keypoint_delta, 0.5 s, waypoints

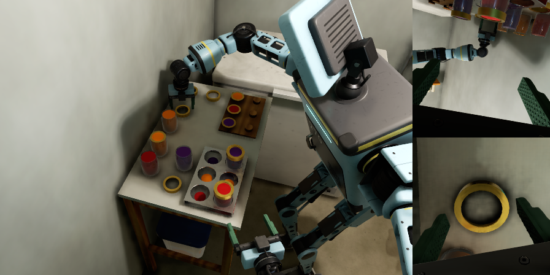R -104 1019 1109, 0 100 1, 99 0 11, 86. L 129 859 438, -25 20 95, -97 0 -26, 100. Base. Camera 1054, 1 74 67, 100 -1 0

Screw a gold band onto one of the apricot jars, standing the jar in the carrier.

R500522499500500500500500500 L500500500 B500500500
